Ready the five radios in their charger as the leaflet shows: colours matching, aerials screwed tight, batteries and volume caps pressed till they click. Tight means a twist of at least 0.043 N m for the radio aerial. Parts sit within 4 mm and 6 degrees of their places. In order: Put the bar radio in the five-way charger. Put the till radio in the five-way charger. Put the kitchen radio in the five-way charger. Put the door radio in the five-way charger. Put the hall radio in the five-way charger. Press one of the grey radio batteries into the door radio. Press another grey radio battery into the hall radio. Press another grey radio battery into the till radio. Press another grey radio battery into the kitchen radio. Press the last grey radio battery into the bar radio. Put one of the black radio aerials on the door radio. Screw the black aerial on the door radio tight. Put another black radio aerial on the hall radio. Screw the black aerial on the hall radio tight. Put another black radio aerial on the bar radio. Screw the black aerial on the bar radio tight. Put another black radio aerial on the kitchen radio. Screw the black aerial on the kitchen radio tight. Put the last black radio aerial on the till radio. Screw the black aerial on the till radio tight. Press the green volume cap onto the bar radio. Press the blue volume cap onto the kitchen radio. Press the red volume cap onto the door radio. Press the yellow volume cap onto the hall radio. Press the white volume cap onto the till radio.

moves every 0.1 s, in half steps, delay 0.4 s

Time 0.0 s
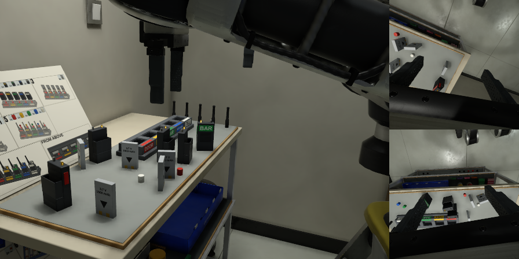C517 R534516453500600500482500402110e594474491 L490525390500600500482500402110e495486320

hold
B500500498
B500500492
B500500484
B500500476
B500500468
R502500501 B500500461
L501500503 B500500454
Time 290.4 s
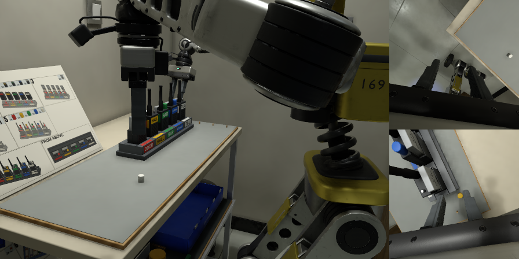C517 R483566581482594471416501555034e562504573 L480537379500600500486500599054e525503326

hold
hold
hold
R500516500
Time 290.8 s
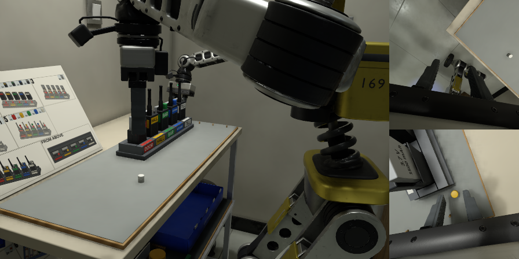C517 R484582585483594470414501551034e556509572 L480537379500600500486500599054e525502326

R500532500
R500534500
R500526500
R500514500
hold
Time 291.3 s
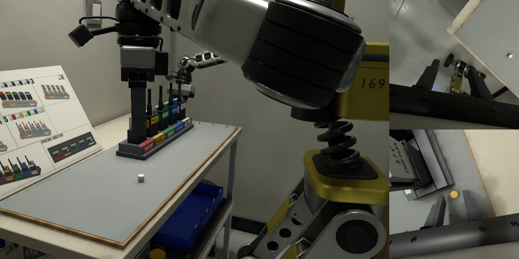C517 R484583585483594471414500551034e556510572 L480537379500600500486500599054e525502326

hold
R500500500500500500466
hold
hold
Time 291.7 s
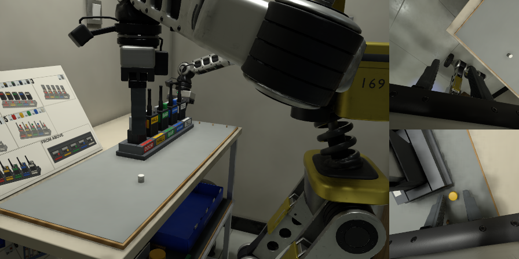C517 R484589585483594471414500551034e554513571 L480537379500600500486500599054e525502326

hold
hold
hold
R497472497
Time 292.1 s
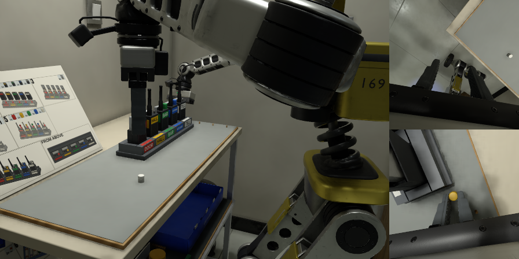C517 R484589585483594471414500551015e554513571 L480537379500600500486500599054e525502326

R495440492499504502500
R492414482500510500500
R488404470500514500500
R480400456500520500500
R478402445498526499500
R475414433498532499500e513464500
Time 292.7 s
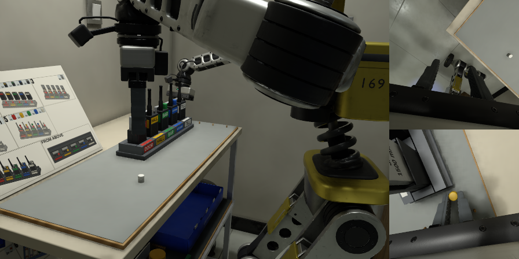C517 R483583584482594471415500552014e556510572 L480537379500600500486500599054e525502326

R475428425500536500500
R476436414500540500500
R479440407498544499500
R485442403498546499500
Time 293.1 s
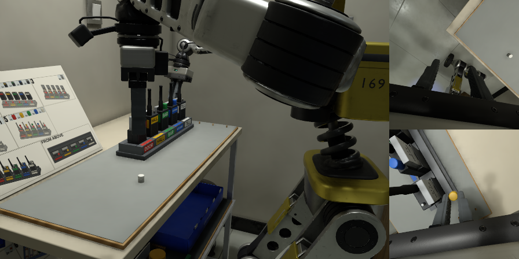C517 R479559573477594474425500566014e562501573 L480537379500600500486500599054e525502326

R492446401500548500500
R499458397500550500500
R505470395498552499500e469460480
R511482395498552499500
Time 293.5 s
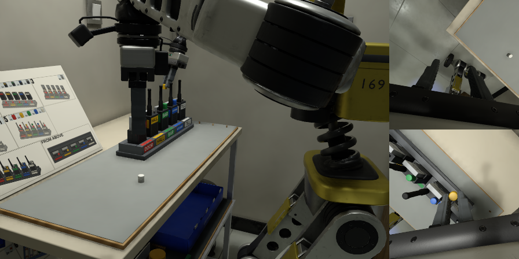C517 R474547557471594481445500583015e562497573 L480537379500600500486500599054e525503326

R518494398498550499500
R522516410498544499500
R521538425498538499500
R517556442498530499500
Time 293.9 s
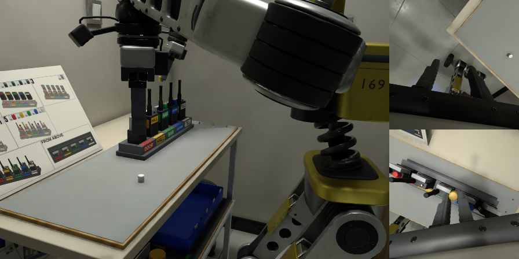C517 R473538535466594493478499598015e557489570 L480537379500600500486500599054e525503326

R511562457498522499500e461500477
R493554478500514500500
R474542497500508500500
R460534509
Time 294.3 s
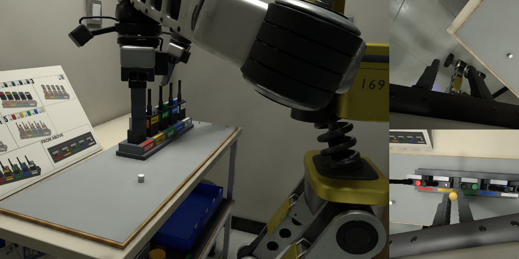C517 R477541516466594504511500599015e547484564 L480537379500600500486500599054e525503326

R459526513499502502500
R473514509
hold
hold
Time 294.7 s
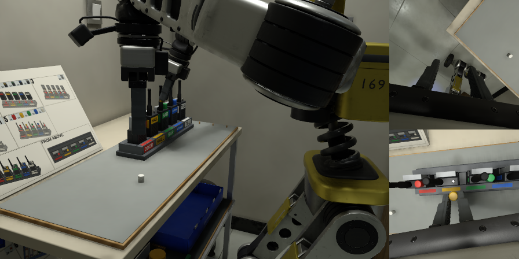C517 R476552510467594508523500597014e540485560 L480537379500600500486500599054e525503326

R500500500
hold
R500506500
R501512498
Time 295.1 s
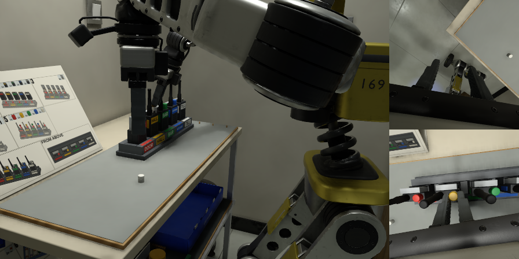C517 R470556512466594508523500597014e537487559 L480537379500600500486500599054e525503326

R501516498
R500516500
R500516500
R500514500501500498500
R500514500
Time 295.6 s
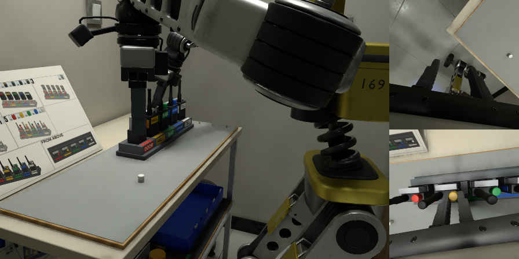C517 R470557512466594508523500597014e537488558 L480537379500600500486500599054e525503326

R500514500
R500516500
R500520500
R500520500
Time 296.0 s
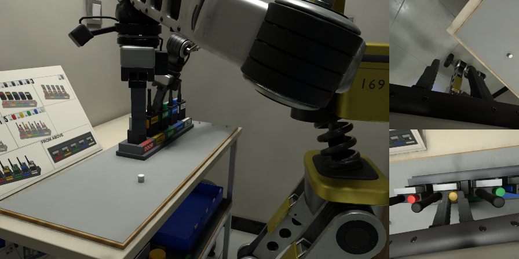C517 R470560512467594508523500597014e536489558 L480537379500600500486500599054e525503326

R500518500
R500510500
R500504500
R500502500
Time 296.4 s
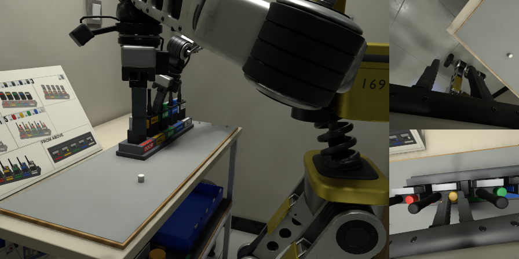C517 R470561512466594509524500597015e536490558 L480537379500600500486500599054e525502326

hold
hold
R500502500498498499510
R500502500498498499507
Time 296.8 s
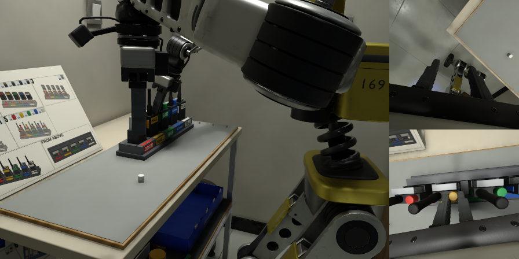C517 R470561512467594508523500597014e536490558 L480537379500600500486500599054e525503326

R500502500500500500500
hold
hold
hold
R517478495500500500513e511482504
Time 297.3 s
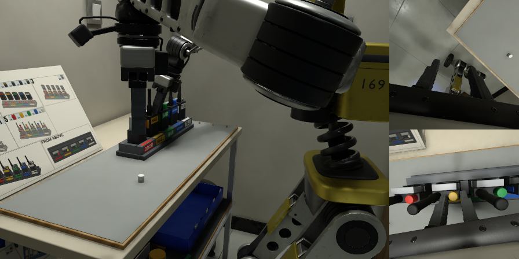C517 R471562512467594507523500597021e536490559 L480537379500600500486500599054e525503326

R535458492
R540454485500498500500
R534466476500496500500
R517488459500490500500
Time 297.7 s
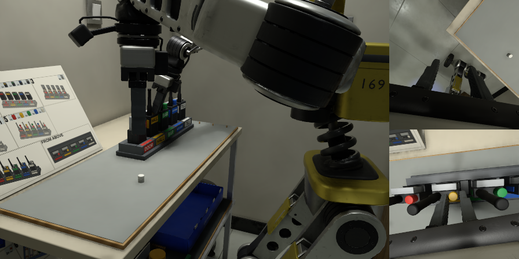C517 R471561512467594508523500597021e536490558 L480537379500600500486500599054e525503326

R503510439501484498500
R494530417501478498500
R487538402500474500500e436506442
R486542395500470500500e433510433
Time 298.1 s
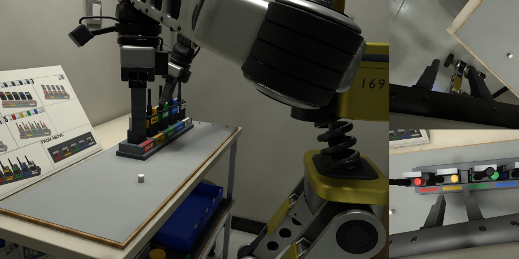C517 R478553507466594507521500598034e540485560 L480537379500600500486500599054e525502326

R487544391498470499500e437514428
R487544391497470501500
R487544391499470502500
R489542391500468500500
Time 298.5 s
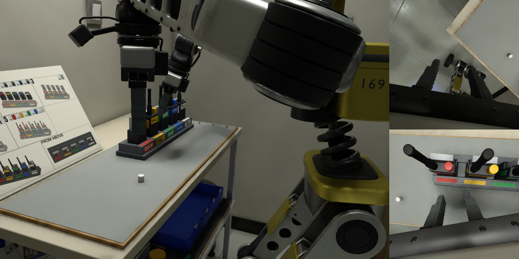C517 R477559489466594502504500600034e529486551 L480537379500600500486500599054e525502326

R489542391500468500500
R489540398499472502500
R489540409497476501500
R492540435497482501500e484528445
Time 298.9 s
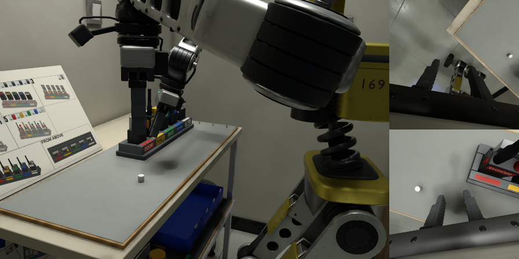C517 R474569465467594494481500598034e516490534 L480537379500600500486500599054e525503326

R495538462499488502500
R497524486
R497508497500498500500
hold
